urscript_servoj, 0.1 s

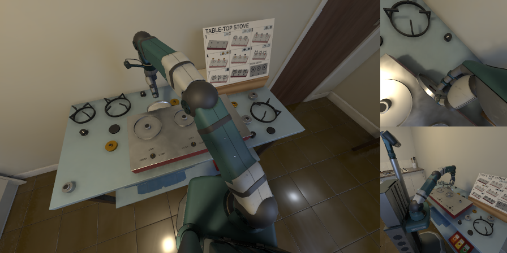R joints -43 50 45 86 18, 487 431 162, -56 -27 -78, 71 32 -63, 12, tips 15 35 123, 21 61 124, 4 64 124. Torso joints 479. Base. Camera 9 183 658, 54 8 -84, 14 -99 0
servoj([-0.7485, 0.8742, 0.7894, 1.5087, 0.3149])
rq_move(223)
set_thumb([0.015, 0.035, 0.123])
set_index([0.021, 0.061, 0.124])
set_middle([0.004, 0.064, 0.124])
set_torso([0.479])
set_base([0.000, 0.000, 0.0000])

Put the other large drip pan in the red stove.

rq_move(255)
set_thumb([0.016, 0.047, 0.120])
set_index([0.020, 0.054, 0.122])
set_middle([0.004, 0.059, 0.123])
set_base([0.000, 0.000, 0.0003])
